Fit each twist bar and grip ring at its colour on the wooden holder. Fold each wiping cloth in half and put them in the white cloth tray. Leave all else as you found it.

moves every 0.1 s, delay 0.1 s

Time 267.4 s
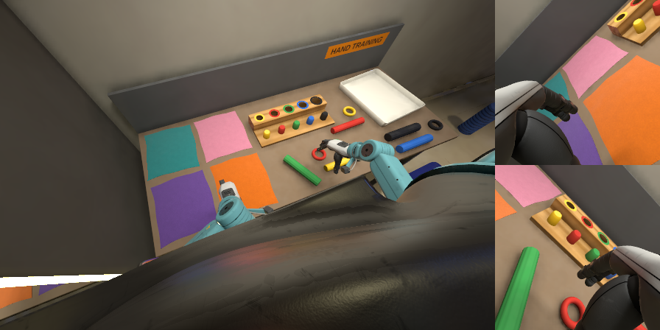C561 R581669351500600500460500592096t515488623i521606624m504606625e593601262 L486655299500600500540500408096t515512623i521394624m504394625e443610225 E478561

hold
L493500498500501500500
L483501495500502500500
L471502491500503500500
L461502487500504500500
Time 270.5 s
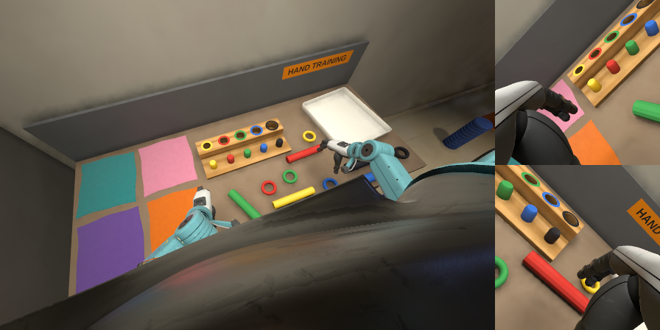C561 R581670351500600500460500592096t515488623i521606624m504606625e593601261 L468655293501600501532500405096t515512623i521394624m504394625e424608216 E478561

B503483500
B501493500
hold
hold
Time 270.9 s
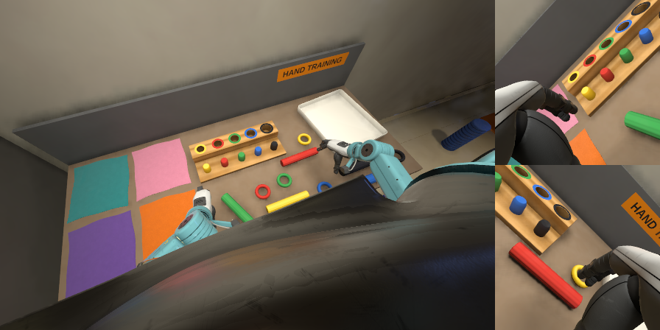C561 R581670351500600500460500592096t515488623i521606624m504606625e593601261 L468655293501600501532500405096t515512623i521394624m504394625e424608216 E478561

hold
hold
hold
hold
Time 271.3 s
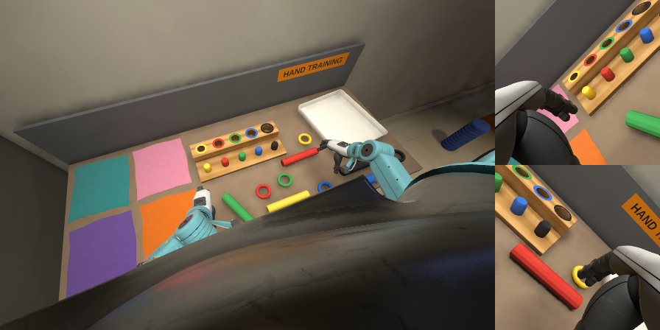C561 R581669351500600500460500592096t515488623i521606624m504606625e593601261 L468655293501600501532500405096t515512623i521394624m504394625e424608216 E478561

hold
R502502497500498500500 L490502502500501500500
R505505493500495500500t500508502i500495501m500497500 L480505504500502500500
R507508489500492500500t500502501i500498501m500498500 L469507507500503500500
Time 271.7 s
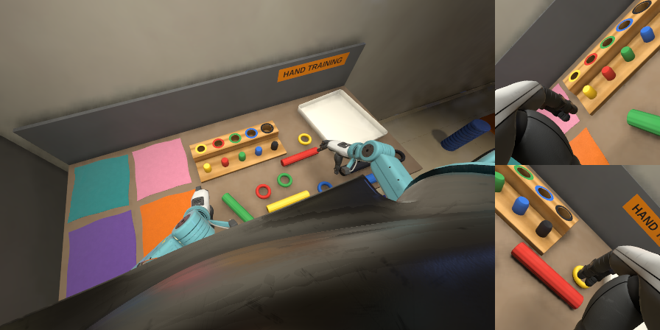C561 R581670351500600500459500591096t515488623i521606624m504606625e594600261 L467656293501600501532500405096t515512623i521394624m504394625e423608216 E478561

R508510487500491500500t500507502i500496501m500497500 L461509508500504500500
R509511486500490500500t500499500i500500501m500498500 L458510508500504500500
R509511485500490500500 L458510508500504500500
R510511485500490500500 L458510509500505500500e471484500
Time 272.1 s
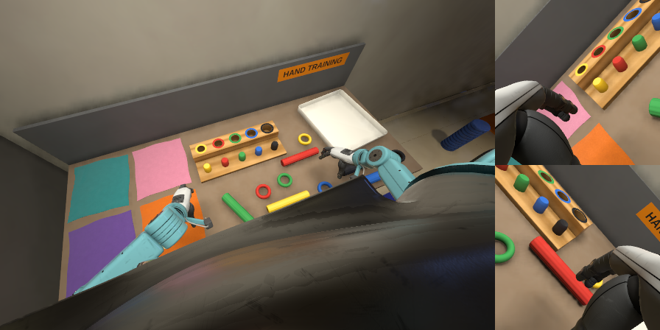C561 R585674346500600500448500585094t515494625i521602625m504603625e598598261 L452659296501600500527500404096t515512623i521394624m504394625e412604214 E478561

R509511485500490500500 L458510509500505500500e472483502
R509511486500490500500 L458510508500504500500e476484501
R509511486500490500500 L459510508500504500500e479486501
R509509488500491500500 L462509507500504500500e483487502
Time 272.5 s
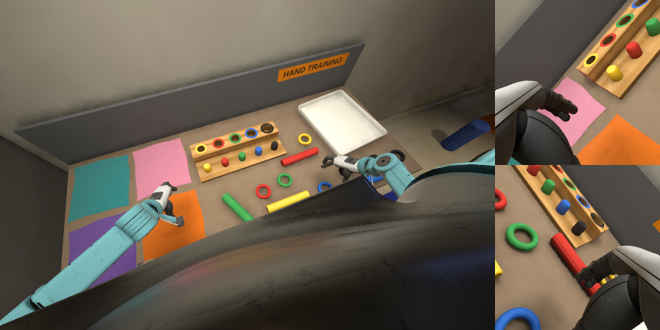C561 R589679338500600500434500575095t515492624i521601626m504603625e600597260 L431664299501600500519500402096t515512623i521394624m504394625e401598214 E478561

R507508489499492500500 L467508506500503501500e486489503
R505507491500493500500 L475506505500502501500
R503505493500495500500 L482504504500502500500
R502503497 L490502502
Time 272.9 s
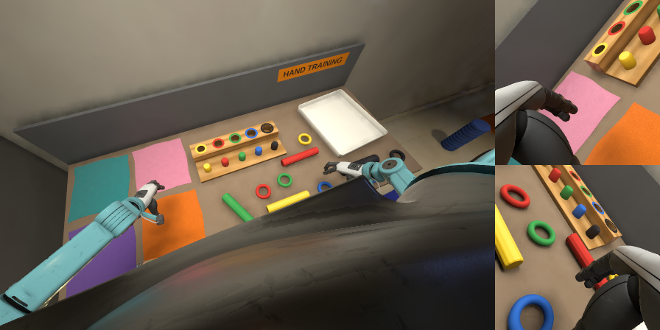C561 R592682334500600501426500567095t515492624i521601626m504603625e600596261 L419667302500600500515500401096t515512623i521394624m504394625e395593215 E478561

R501501499
hold
hold
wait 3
Re502502498 Le498503499
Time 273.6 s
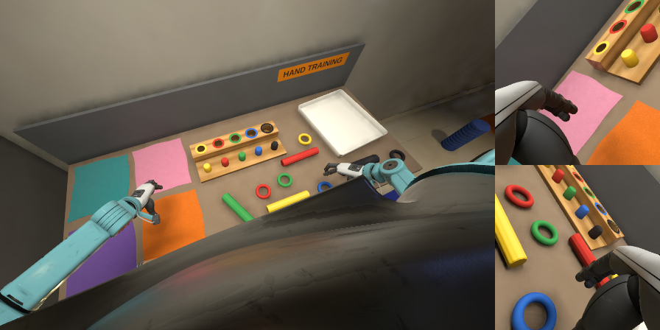C561 R592683334500600500426500567095t515492624i521601626m504603625e600596262 L417668302500600500514500401096t515512623i521394624m504394625e394592215 E478561

R500499500
Re505505496 Le496505499
Re505506495 Le495506499
Re506507495 L500499500e495508499
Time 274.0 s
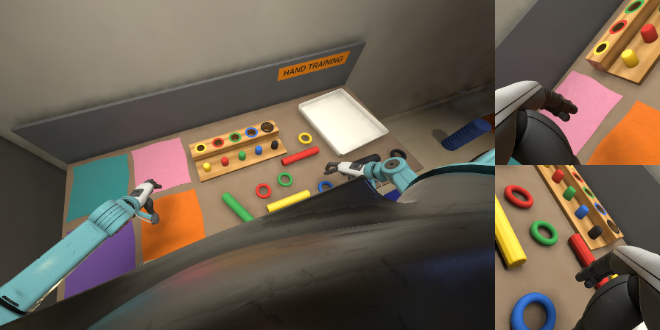C561 R592680333500600500426500567095t515492624i521601626m504603625e601595260 L417665302500600500514500401096t515512623i521394624m504394625e393590215 E478561

Re506507495 Le495507499
Re507508495 Le494508499
Re507509495 Le494510499
Re507509494 Le494510499
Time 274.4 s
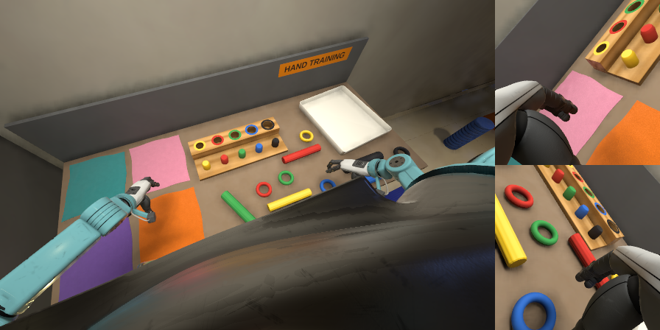C561 R593674333500600500426500567095t515492624i521601626m504603625e604592258 L417659301500600500514500401096t515512623i521394624m504394625e391588214 E478561

Re508509495 Le493511499
Re508510495 Le493512500
Re508511494 Le493513500
Re508511495 Le493513500
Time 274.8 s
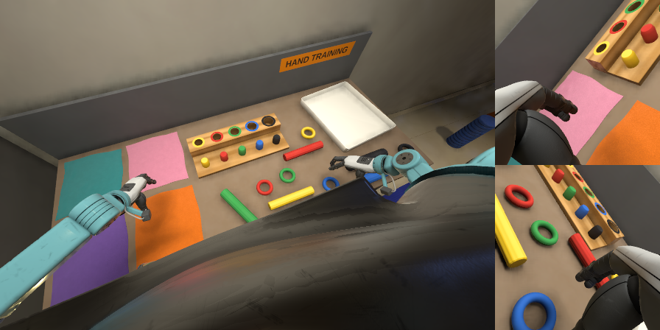C561 R593667332500600500426500567095t515492624i521601626m504603625e607589255 L417652301500600500514500401096t515512623i521394624m504394625e388586213 E478561

Re508511495 Le493513501
Re507511495 Le493513501
Re507511496 Le493513501
Re506511496 Le493513502
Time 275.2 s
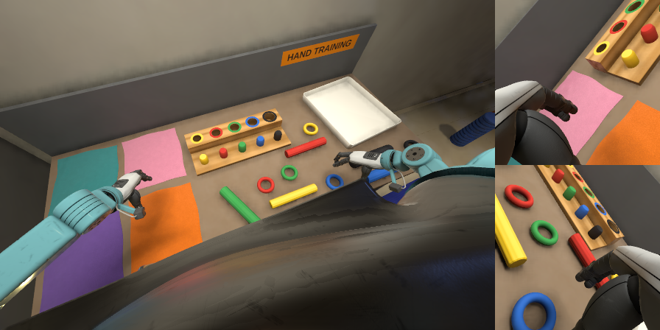C561 R593658332500600500426500567095t515492624i521601626m504603625e611585251 L418643300500600500514500401096t515512623i521394624m504394625e386582212 E478561

Re506511496 Le493514502
Re506512497 Le494514502
Re505511497 Le494514502
Re505511497 Le494513503
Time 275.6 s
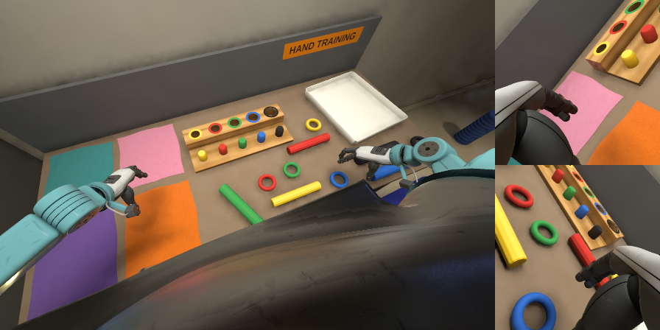C561 R594649330500600500426500567095t515492624i521601626m504603625e614581248 L418634299500600500514500401096t515512623i521394624m504394625e384579212 E478561

Re505511498 Le494514503
Re504512498 Le494514504
Re504512498 Le494514504
Re503512498 Le494514505
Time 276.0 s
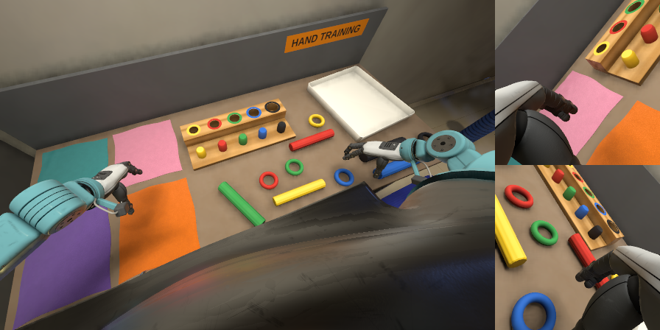C561 R594641329500600500426500567095t515492624i521601626m504603625e617578246 L419626297500600500514500401096t515512623i521394624m504394625e382578212 E478561

Re503512499 Le494514505
Re503512499 Le494514505
Re502513499 Le495515505
Re502512499 Le495515506
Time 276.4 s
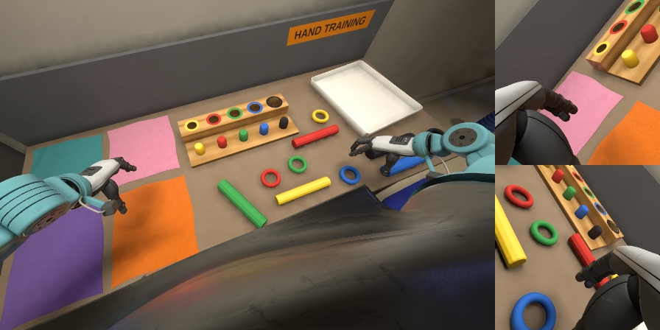C561 R595631327500600500426500567095t515492624i521601626m504603625e619573243 L420616295500600500514500401096t515512623i521394624m504394625e380573211 E478561

Re502512499 Le495514507
Re501513500 Le495514507
Re501513500 Le495514507
Re501512500 Le495514508
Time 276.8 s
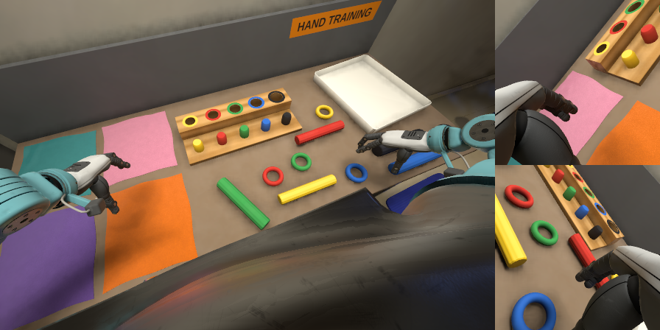C561 R596622324500600500426500567095t515492624i521601626m504603625e621569240 L421607293500600500514500401096t515512623i521394624m504394625e379571212 E478561

Re501512500 L500501500e495514508
Re500511500 Le496512508
R500501500e500509501 Le497510506
Re500507501 Le497508505
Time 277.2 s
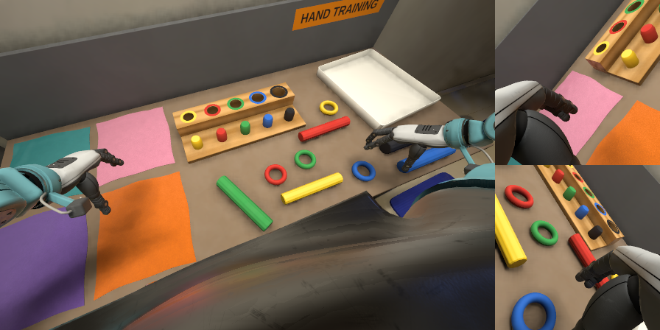C561 R597615322500600500426500567095t515492624i521601626m504603625e622567238 L422600291500600500514500401096t515512623i521394624m504394625e378569213 E478561

Re500506501 Le498507505
Re500506501 Le498506504
L500501500
Re500503501 Le499504503
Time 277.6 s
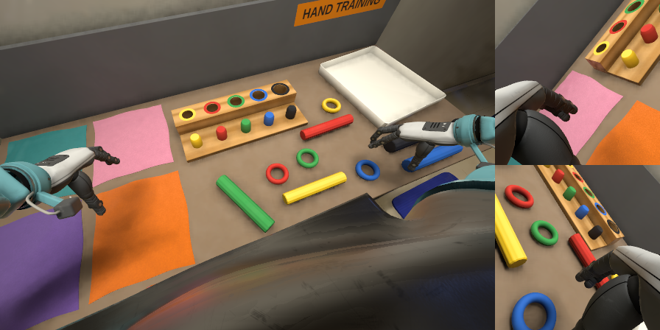C561 R598611321500600500426500567095t515492624i521601626m504603625e622566236 L422596289500600500514500401096t515512623i521394624m504394625e377568213 E478561

hold
hold
hold
hold
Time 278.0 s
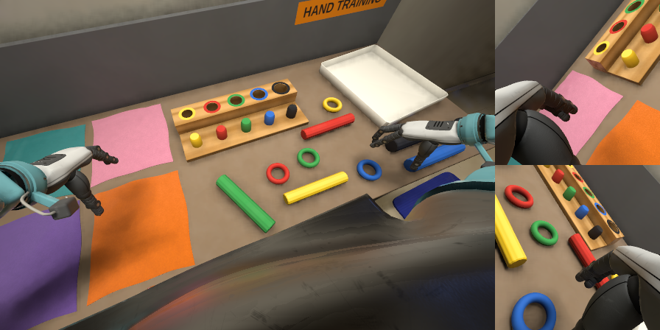C561 R598610320500600500426500567095t515492624i521601626m504603625e623565236 L423595289500600500514500401096t515512623i521394624m504394625e377568214 E478561

hold
R498508501t500501500i500502499m500499500e496510501
R495515501t500503500i500499499m500496500e492518502
R493522502t500503500i500499499e491519502
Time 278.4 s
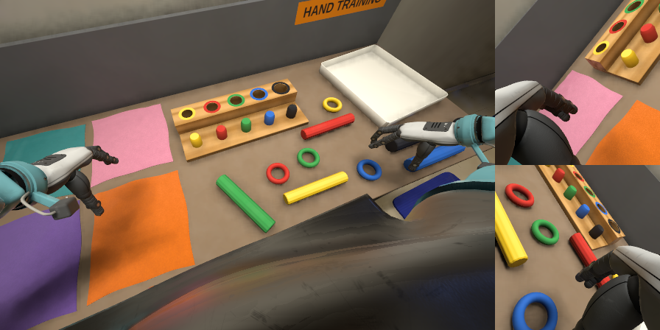C561 R597612320500600500426500567093t515492624i521600626m504602625e622566236 L423595289500600500514500401096t515512623i521394624m504394625e377568214 E478561

R492526502500499500500t500502500e494512502
R494530501
R497529500
R499523500t500501500i500507498
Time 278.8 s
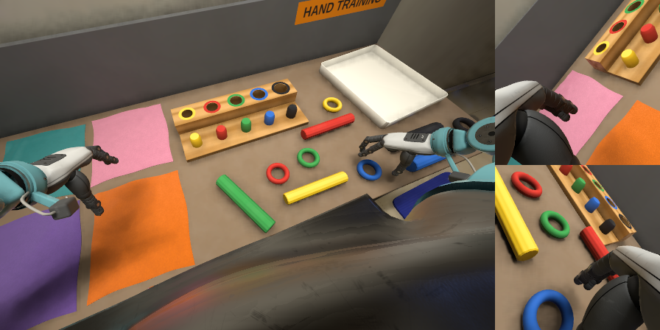C561 R595621321500600500425500566087t515495624i521595627m504599625e619572237 L423595289500600500514500401096t515512623i521394624m504394625e377568214 E478561

R499515500t500506501i500505499m500498500
R500507500t499500500i500506498m500499500
R500502500t500499500i500501499
Ri500499499
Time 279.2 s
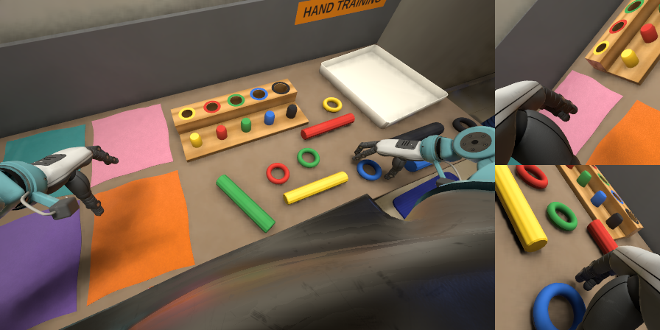C561 R595628321500600500425500566086t515498625i521600626m504598625e618575237 L423595289500600500514500401096t515512623i521394624m504394625e377568214 E478561

hold
Ri500499500
R500501500
R500502500
R500503500
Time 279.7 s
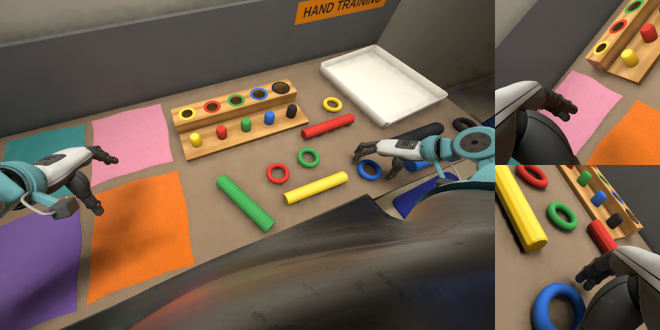C561 R594629321500600500425500566087t515496625i521598625m504598625e618575237 L423595289500600500514500401096t515512623i521394624m504394625e377568214 E478561

hold
R500502500
R501502500
R501503500
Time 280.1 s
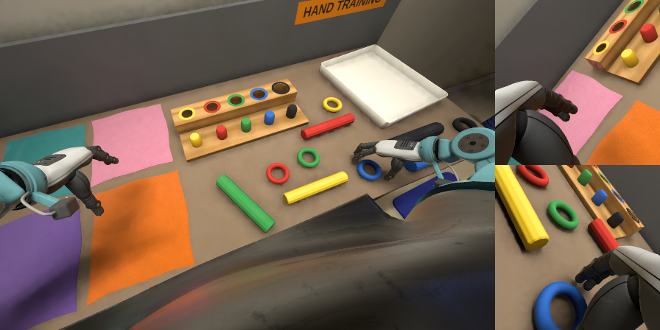C561 R594629321500600500425500566087t515496625i521598626m504598625e618575237 L423595289500600500514500401096t515512623i521394624m504394625e377568214 E478561

hold
R499502501
R500502501
R500502500
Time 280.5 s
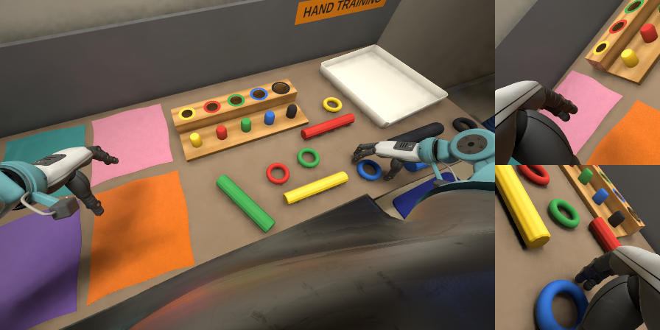C561 R595631321500600500425500566087t515496625i521598626m504598625e617576237 L423595289500600500514500401096t515512623i521394624m504394625e377568214 E478561

R500502500
R500503500
R500503500499501501500
hold
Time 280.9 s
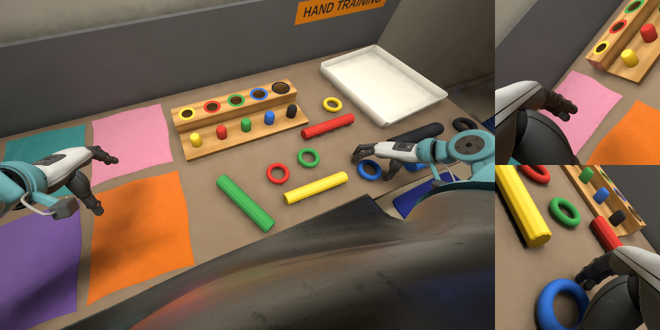C561 R595631321500600500425500566087t515496625i521598626m504598625e617576237 L423595289500600500514500401096t515512623i521394624m504394625e377568214 E478561

R500502500500500500500
R500503500m500501500
R500500500
hold
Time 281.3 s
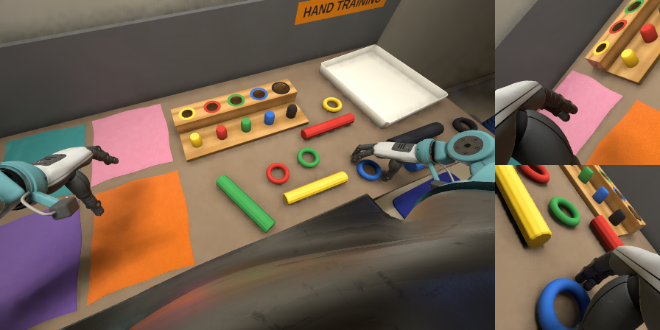C561 R595632322499600500425499567087t515496625i521598626m504597625e617576237 L423595289500600500514500401096t515512623i521394624m504394625e377568214 E478561

hold
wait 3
R500500499t500501500i500499500m500498500
R500499499t500506500i500493500m500493500
Rt500511500i500489500m500488500
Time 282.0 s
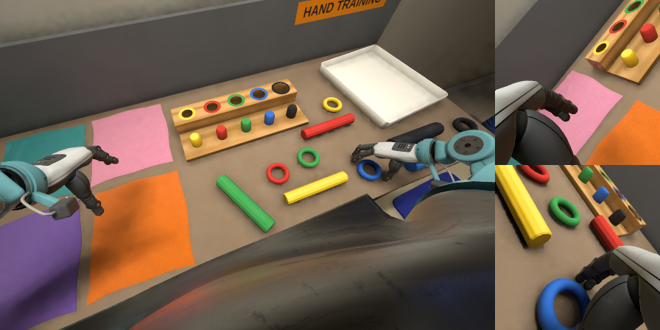C561 R595632321500600500425500567087t515496625i521598626m504598625e617576237 L423595289500600500514500401096t515512623i521394624m504394625e377568214 E478561

Rt500510500i500489500m500488500
Rt500508500i500496500m500495500
Rt500498500i500501500
Rt500503500i500498500m500499500
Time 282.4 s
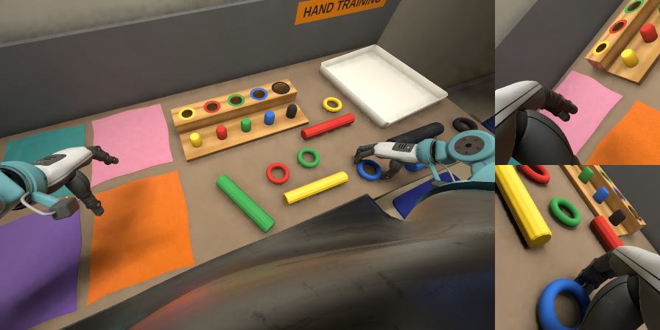C561 R595632321500600500425500567068t515505625i521589626m504587625e617576237 L423595289500600500514500401096t515512623i521394624m504394625e377568214 E478561

Rt500508500i500494500m500498500
R500498500t500513500i500491500m500496500
R500489500
R500477500t501513500i500490500m500495500
R498465501t501512499m500495499
R495459503500499500500
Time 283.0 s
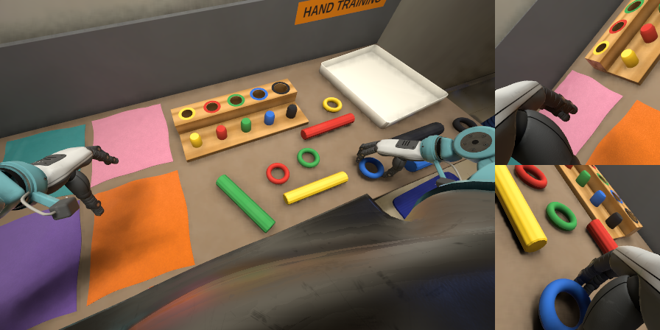C561 R595627321500600500425500567063t515507625i521587626m504585625e618574237 L423595289500600500514500401096t515512623i521394624m504394625e377568214 E478561

R485463510500497500500
R474472517500495500500
R465484522500493500500
R461494524500492500500
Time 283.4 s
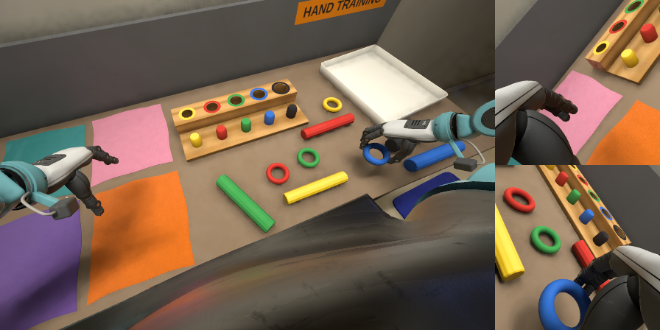C561 R588612325500600500423500564062t515508624i521586626m504584625e622570243 L423595289500600500514500401096t515512623i521394624m504394625e377568214 E478561

R460499525500492500500
R460500525500492500500
R459500526501491501500e504482550
R460499526501491501500
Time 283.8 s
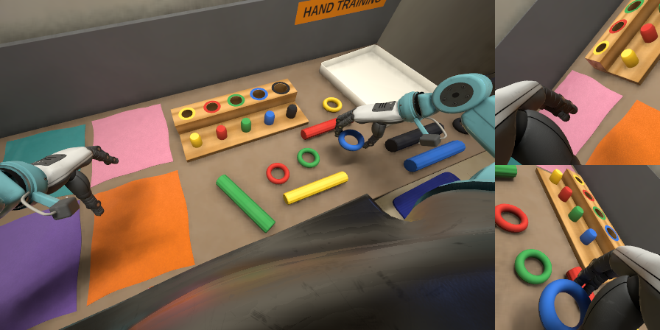C561 R571610335501600499416501554062t515508624i521586626m504584625e625567261 L423595289500600500514500401096t515512623i521394624m504394625e377568214 E478561

R465499522500493500500t501510500i500493500m500497500
R469500519500494501500
R473500516501495501500
R481500514501496501500e493477529
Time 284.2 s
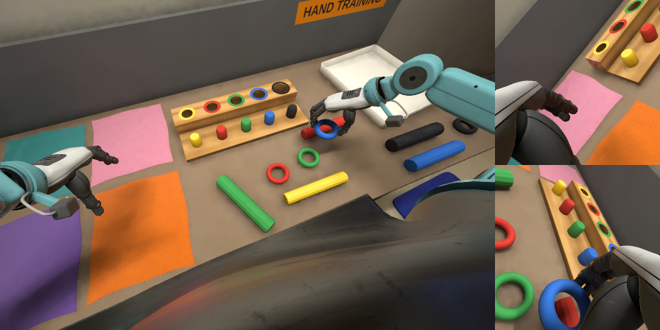C561 R557610343501600499411501545062t515508624i521586626m504584625e624555282 L423595289500600500514500401096t515512623i521394624m504394625e377568214 E478561

R486500511501497500500e492505515
R486500509501497501500t501514499i499490499m500495499
R486500508500497501500
R486500509
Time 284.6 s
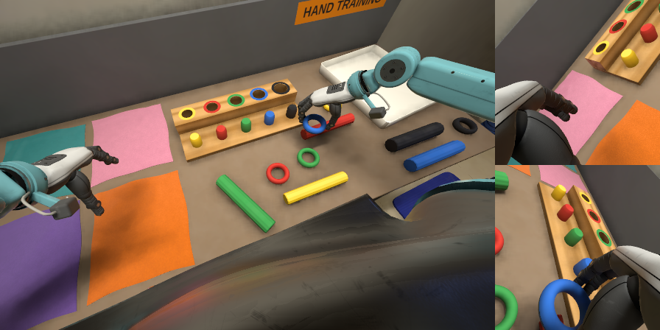C561 R548610349501600500408500539062t515508624i521585626m504584625e621554291 L423595289500600500514500401096t515512623i521394624m504394625e377568214 E478561

R484500510500497500500t501512500i500492500m500496500
R475500515500495500500t501510500i500493500m500497500
R465500522501493500500t500508500i500494500
R460499525501492500500i500495500m500498500
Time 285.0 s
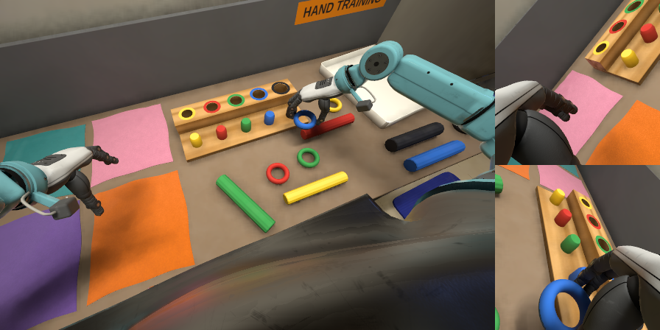C561 R542610352500600500407500535061t516508624i521585625m504583625e613565296 L423595289500600500514500401096t515512623i521394624m504394625e377568214 E478561

R460499525500492500500
R464501522500493500500t500510500i500494500m500497500
R470505518501494500500t500511500i500492500
R480510513t500512499m500496499
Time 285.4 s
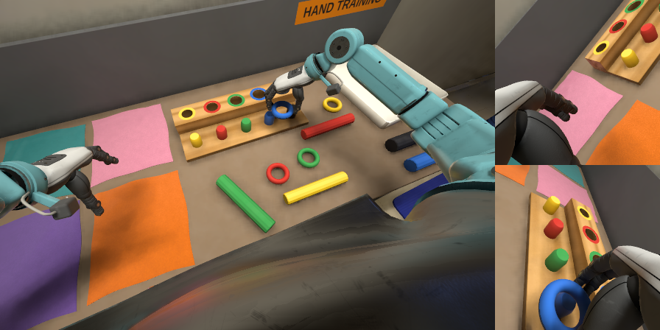C561 R524610363500600499403500523062t515507625i521586625m504584625e594574309 L423595289500600500514500401096t515512623i521394624m504394625e377568214 E478561

R488512508t501513499i500491499
R494508504t501514499m500495499
Rt501513500m500496500
Rt500511500i500493500m500497500
